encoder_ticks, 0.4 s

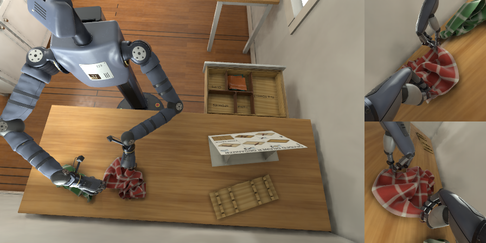R joints 81 31 -100 71 104 -38 -27, 641 -98 199, 1 2 -100, 53 85 2, 0, tips 16 42 123, 21 57 125, 4 57 125, -12 53 122, -28 54 109. L joints 43 28 -58 104 28 -74 40, 548 58 187, 2 -1 -100, -94 35 -2, 0, tips 14 -39 125, 21 -51 126, 4 -49 126, -12 -47 121, -27 -49 109. Torso joints 745. Base. Camera 659 343 1202, -30 5 -95, 13 99 1
2964,2401,915,2855,3232,1616,1736,0,16,42,123,21,57,125,4,57,125,-12,53,122,-28,54,109,2540,2362,1394,3228,2362,1209,2498,0,14,-39,125,21,-51,126,4,-49,126,-12,-47,121,-27,-49,109,745,0,0,2048

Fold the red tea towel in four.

3057,2467,837,3025,3061,1665,2068,0,17,53,118,20,49,122,5,53,123,-12,53,122,-28,54,109,2562,2377,1420,3285,2378,1148,2519,0,17,-59,118,20,-39,121,4,-44,123,-12,-47,121,-28,-49,109,745,0,0,2048
